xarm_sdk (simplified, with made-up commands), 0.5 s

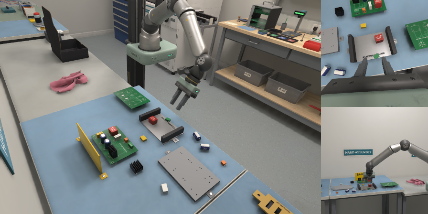R 644 -294 947, -7 -55 -83, -99 13 0, 40. Base. Camera 1166 -855 1485, -60 54 -59, 63 78 7
arm.set_servo_cartesian([644.1, -293.7, 946.8, -179.7, -33.7, -97.7])
arm.set_gripper_position(308)
base.move(0.0, 0.0, 0.0)

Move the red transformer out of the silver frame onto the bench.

arm.set_servo_cartesian([619.8, -349.9, 933.1, -178.8, -40.8, -90.1])
arm.set_gripper_position(357)
